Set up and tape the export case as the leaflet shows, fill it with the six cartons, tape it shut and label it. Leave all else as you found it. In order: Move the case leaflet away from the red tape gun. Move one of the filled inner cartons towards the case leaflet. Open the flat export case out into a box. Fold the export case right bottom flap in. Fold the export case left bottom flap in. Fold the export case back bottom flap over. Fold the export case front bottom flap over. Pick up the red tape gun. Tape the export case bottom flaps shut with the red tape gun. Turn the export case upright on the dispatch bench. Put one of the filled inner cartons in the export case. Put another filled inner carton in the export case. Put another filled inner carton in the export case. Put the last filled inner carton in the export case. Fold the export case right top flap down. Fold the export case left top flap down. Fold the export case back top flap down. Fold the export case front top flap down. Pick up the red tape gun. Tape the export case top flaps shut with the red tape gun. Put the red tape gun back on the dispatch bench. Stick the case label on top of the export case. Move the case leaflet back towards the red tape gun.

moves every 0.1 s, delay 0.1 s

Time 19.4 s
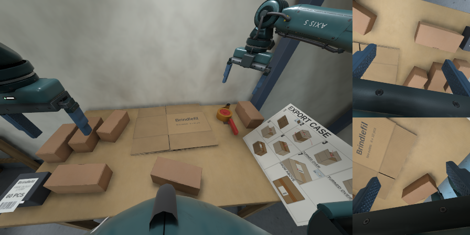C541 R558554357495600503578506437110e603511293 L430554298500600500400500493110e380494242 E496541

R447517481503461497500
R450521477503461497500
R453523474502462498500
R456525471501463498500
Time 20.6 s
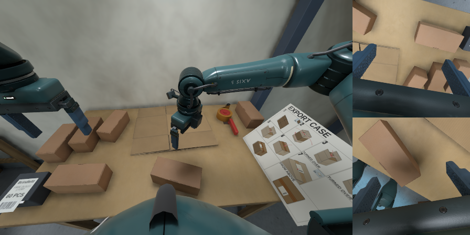C541 R507588319498600503555499583110e582520308 L430554298500600500400500493110e380494242 E496541

R486522475499480499500
R495507491499493500500
hold
hold
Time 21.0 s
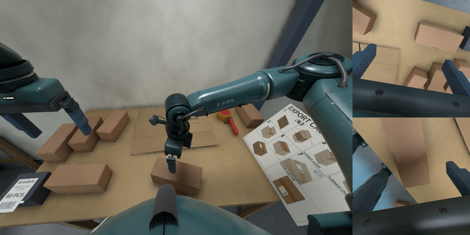C541 R501598307500600500527500596110e574525311 L430554298500600500400500493110e381494242 E496541

R500522500
R500543499500501500500
R500551498500501500500e493525505
R500548499e493522504
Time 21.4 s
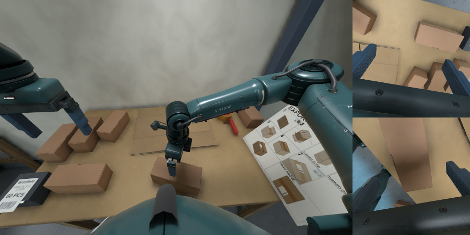C541 R501606307500600500527500596110e573530312 L430554298500600500400500493110e380494242 E496541

R500541500 Le500500500
R500537500
R501532500
R501526500
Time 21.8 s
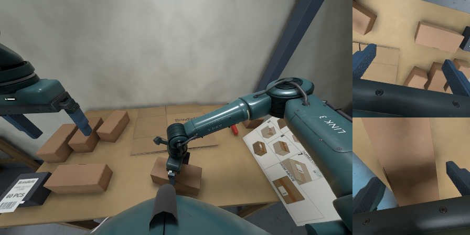C541 R500626307500600500528500596110e570541314 L430554298500600500400500493110e380494242 E496541

R500516500
hold
R500500500
R500499500500500500466
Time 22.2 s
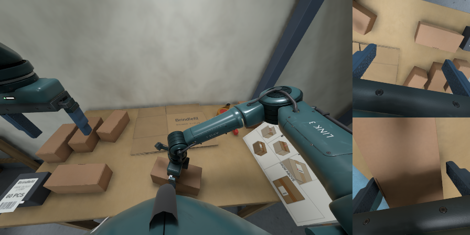C541 R500632307500600500528500596110e569544314 L430554298500600500400500493110e380494242 E496541

hold
R500500500
hold
hold
